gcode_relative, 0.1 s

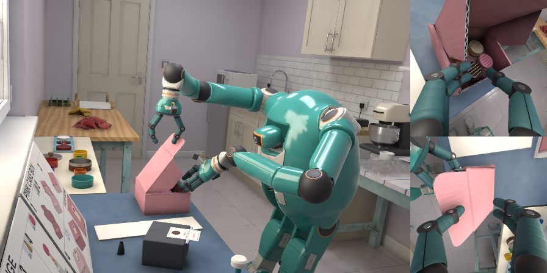R 547 -22 249, 7 1 -100, 100 0 7, 51, tips 0 -34 145, 12 34 146, -12 34 146. L 477 19 107, 53 -62 -57, -47 -78 40, 26, tips 0 22 146, 12 -21 146, -12 -21 147. Base. Camera 894 1283 560, -35 -91 -21, -94 34 9

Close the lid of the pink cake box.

T1 G91 G1 X-9.6 Y-1.4 Z-8.0 A-0.2 B0.6 C0.2 S52.5
T2 G91 G1 X1.2 Y-0.1 Z-2.3 A0.0 B0.0 C0.0 S25.6
